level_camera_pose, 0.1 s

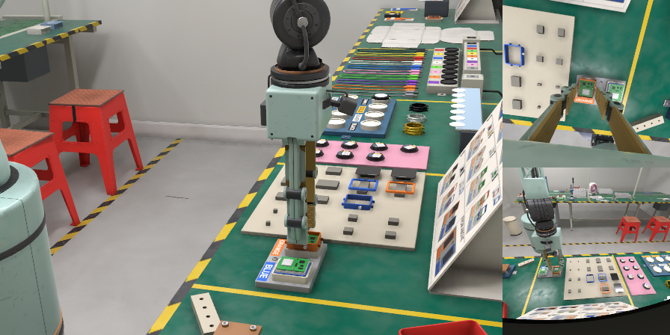R 64 505 1017, 0 100 0, -28 0 -96, 51. Camera 1371, -1 37 93, 100 4 0
R516626504500600500472500404051

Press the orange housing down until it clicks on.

R517626504500600500472500404051
